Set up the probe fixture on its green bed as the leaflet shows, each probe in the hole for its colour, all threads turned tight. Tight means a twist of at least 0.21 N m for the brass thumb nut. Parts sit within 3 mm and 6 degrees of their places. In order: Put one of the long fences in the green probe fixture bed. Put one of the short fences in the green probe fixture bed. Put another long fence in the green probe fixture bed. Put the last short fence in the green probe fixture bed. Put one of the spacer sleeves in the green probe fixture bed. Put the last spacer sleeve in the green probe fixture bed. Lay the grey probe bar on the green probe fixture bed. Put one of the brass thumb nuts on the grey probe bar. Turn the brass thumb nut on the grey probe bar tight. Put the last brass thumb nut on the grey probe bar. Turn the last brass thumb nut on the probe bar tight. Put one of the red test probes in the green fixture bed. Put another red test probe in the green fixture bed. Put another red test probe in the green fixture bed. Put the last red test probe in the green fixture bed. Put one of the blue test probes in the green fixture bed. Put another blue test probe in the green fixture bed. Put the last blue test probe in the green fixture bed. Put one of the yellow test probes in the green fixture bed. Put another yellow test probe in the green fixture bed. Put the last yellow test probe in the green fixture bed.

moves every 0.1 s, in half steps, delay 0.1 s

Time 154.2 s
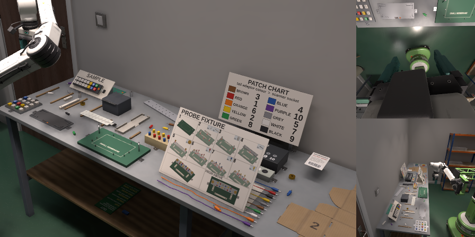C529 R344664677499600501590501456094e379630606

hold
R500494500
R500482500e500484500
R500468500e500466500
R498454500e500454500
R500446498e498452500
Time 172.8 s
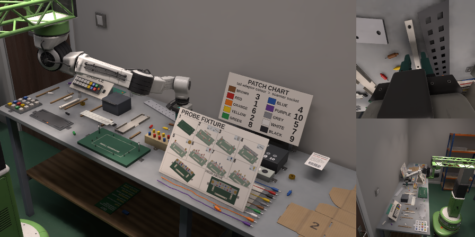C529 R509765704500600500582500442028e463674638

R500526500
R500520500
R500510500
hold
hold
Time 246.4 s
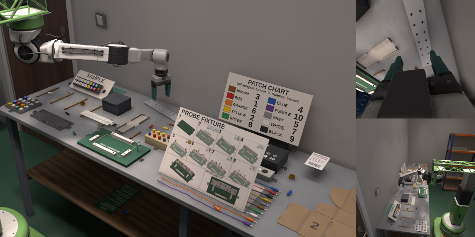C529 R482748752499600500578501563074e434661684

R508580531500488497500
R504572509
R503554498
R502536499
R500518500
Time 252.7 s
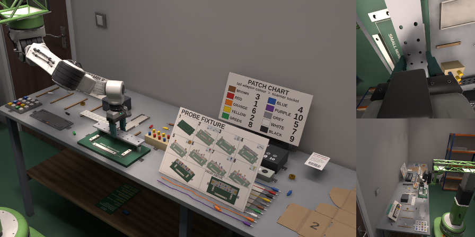C529 R433756666500600500559500581054e401652600

R500518500
R500516500
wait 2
R500510500
R500504500
R500498500
R500494500
hold
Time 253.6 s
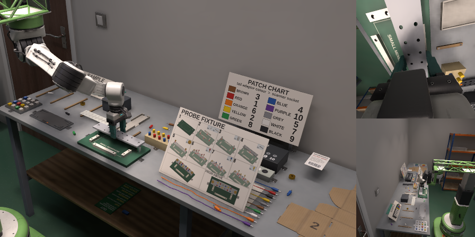C529 R433756666500600500559500581054e401652600

hold
hold
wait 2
R499504498
R499508498
R500512500500498500500
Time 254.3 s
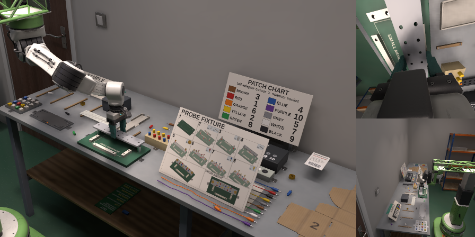C529 R433756666500600500559500581054e400653599

R500514500
R500516500
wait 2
R500510500
R500504500
R500498500
R498494501
R498494501500500500500
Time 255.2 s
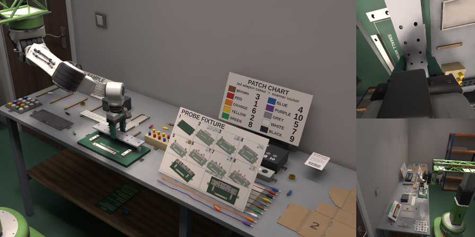C529 R433755666500600500558500581054e401652600

hold
hold
R500498500
hold
hold
hold
R500500500
hold
hold
R500500500
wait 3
R500504500
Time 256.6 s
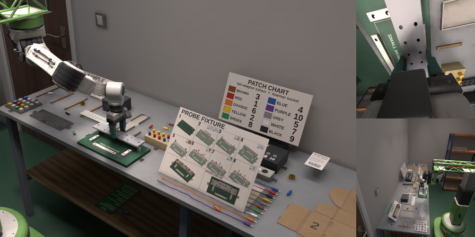C529 R433756666500600500559500581054e401652600

R500508500
R500510500
R500514500
R500516500
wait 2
R500508500
R500502500
R500500500
hold
R502500499
hold
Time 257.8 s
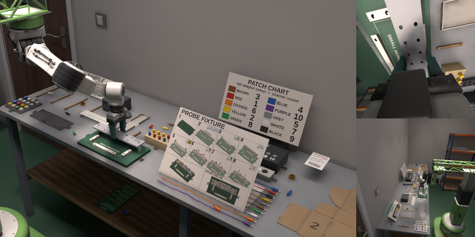C529 R433756666500600500558500581054e401653600

R502500499
R500500500
R500502500
R498506501
R498508501
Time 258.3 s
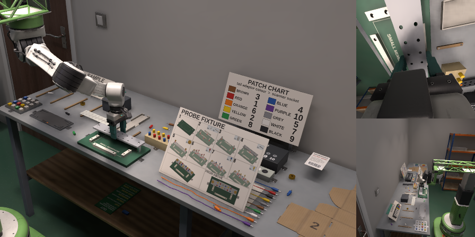C529 R433757666500600500559500581054e401653600

R498506501
R499504498
hold
hold
R500500500500500500512
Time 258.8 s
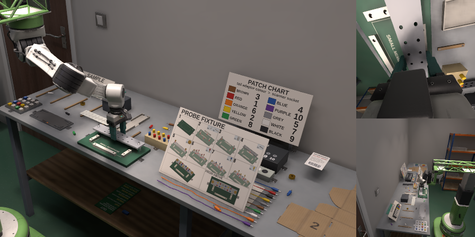C529 R433758666500600500559500581054e401654600

hold
hold
hold
hold
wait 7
R500472500
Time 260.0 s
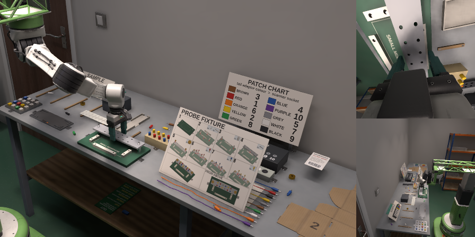C529 R433758666500600500559500581066e401654600

R500440500
R500410500
R497394500
R499386498
R500386500e476398507
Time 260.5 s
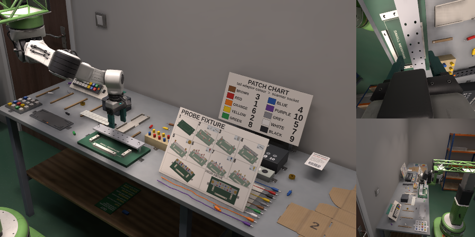C529 R433735666501600500559500581066e397635599

R501386502e468420501
R498386501e460464485
R499388498e462484481
R500394500e468484486
R502414499e479492491
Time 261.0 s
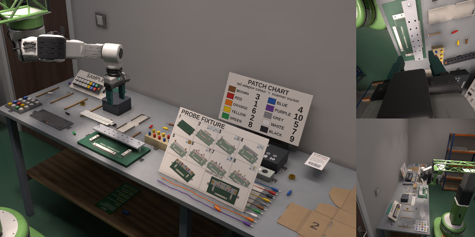C529 R433705666501600500558499581066e388622596

R502440499e488498494
R502468499
hold
hold
hold
hold
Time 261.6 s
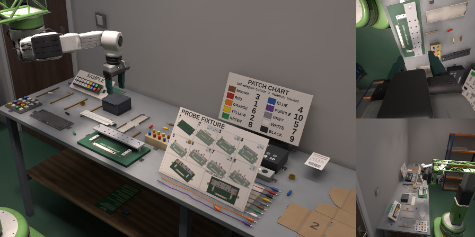C529 R433697666500600500559500581066e386622595

hold
B500499501
B500496500
B500492500
B500488500
B500483500
B500479500
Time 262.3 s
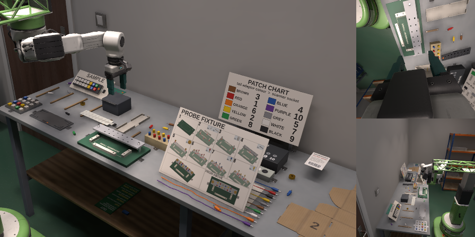C529 R436697663500600500558500581066e390622592

B500475500
B500471499
B499467499
B499463500
B500460500
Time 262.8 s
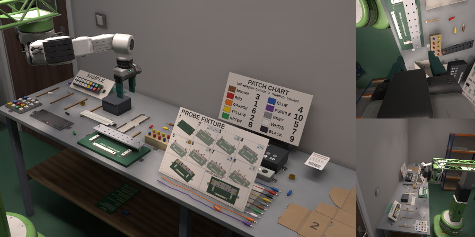C529 R449697654500600500559500581066e404622582

B500457499
B500455499
B499452499
B499449499
B500447500
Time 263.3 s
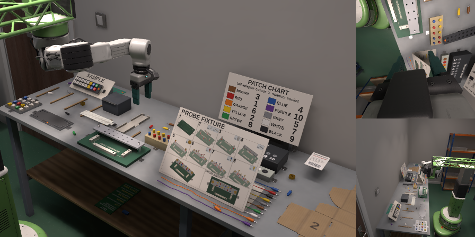C529 R469697639500600500559500581066e424622567

B500446500
B499445499
B499443499
B500442499
B500442499
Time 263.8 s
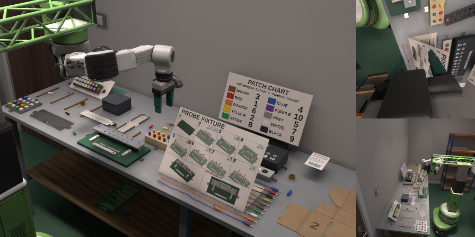C529 R494697621500600500559500581066e449622549

B499442499
B499442499
B500442499
B500443500
B500445500
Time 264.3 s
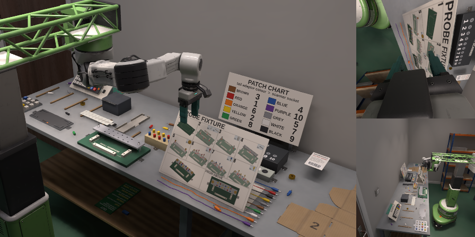C529 R520697602500600500559500581066e474622530

B499447499
B499448499
B500450499
B500453499
B500456499
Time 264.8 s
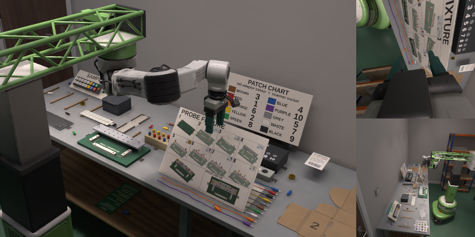C529 R543697584500600500560500580066e497622513

B499458500
B499461500
B500465500
B500469499
B500473499
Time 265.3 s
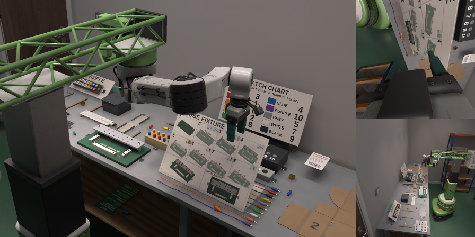C529 R560697572500600500560500580066e513622501

B500476500
B500480500
B500485500
B500489500
B500493500
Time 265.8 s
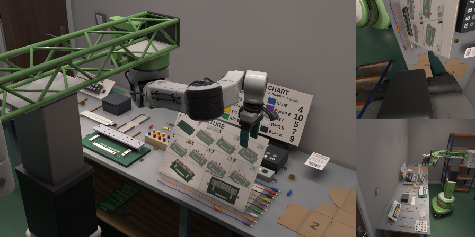C529 R569697565500600500560500580066e521622495

hold
hold
hold
hold
R522500516500524500478
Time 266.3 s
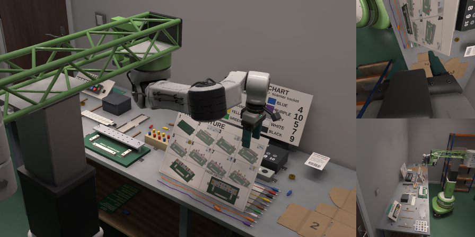C529 R570697564500600500560500580066e522622494

R548500534500550500500
R575498554500574500500e577510547
R590498565500590500500e591524559
R598500572500600500500e591514572
R598500572500602500500e581498582
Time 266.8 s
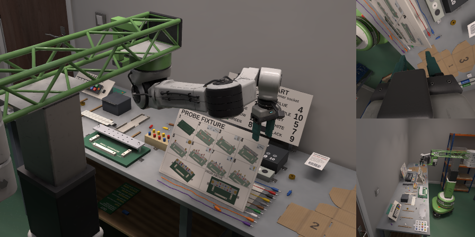C529 R589697578499600500597501525044e541624508

R598498572500602500500e574496587
R600498571499602498500e568498592
R600500571499602498500e564502597
R598508572500602497500e559510600
R593532568502596499500e554526597
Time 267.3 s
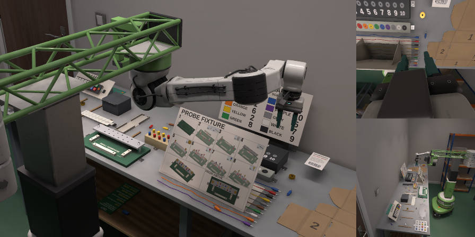C529 R615698597499600500578500437044e559625533

R581562559502584499500e548546589
R557592540500558497500e538562564
R534614522500534497500e525566541
R514624509
R504626502502504499500
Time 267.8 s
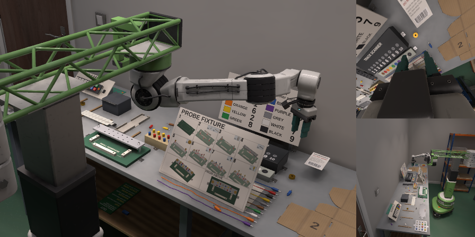C529 R628722607500600500540500409044e568640549

R499626498e508572511
R499620498
R500604500
R500586500
R500560500499500498500
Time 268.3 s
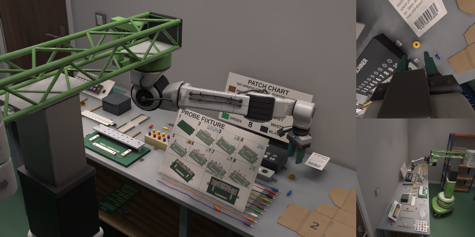C529 R628749607500600501540501408044e570659553

R500540500
R500518500
hold
hold
hold
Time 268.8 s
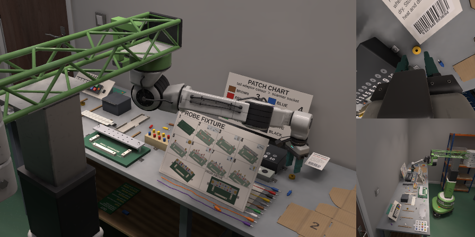C529 R628757607500600500540500408044e569663555

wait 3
R502498499
hold
hold
R499500498
hold
R500502500e501494504
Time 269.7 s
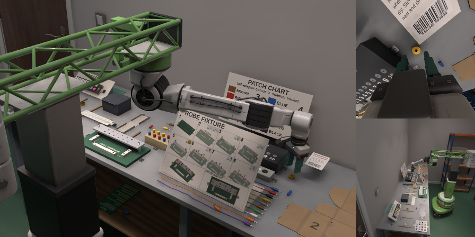C529 R628757607500600500540500408044e569663554

R502516499
R503532498
R503546498
R503544500
R500536500
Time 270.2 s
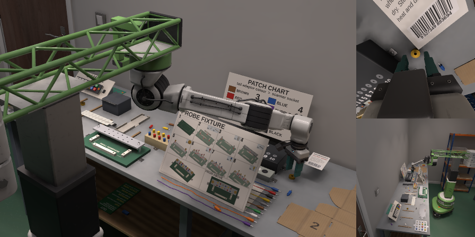C529 R629764607500600500540500408044e569668558

R500528500
hold
R500504500
hold
hold
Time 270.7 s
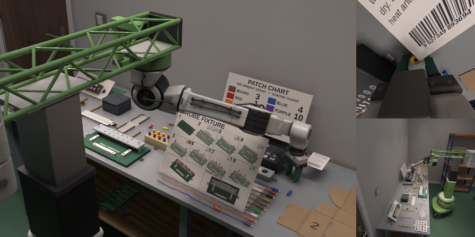C529 R629769607500600500540500408044e569671559

R500500500500500500472
hold
hold
hold
hold
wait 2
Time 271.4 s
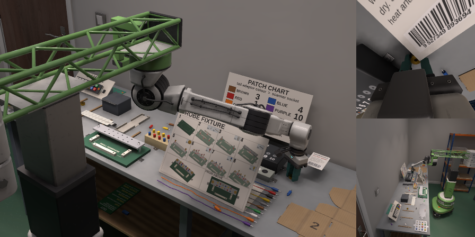C529 R629769607500600500540500408026e569671559

hold
R500472500
R500444500e505454484
R499414498
R499400498
R500392500
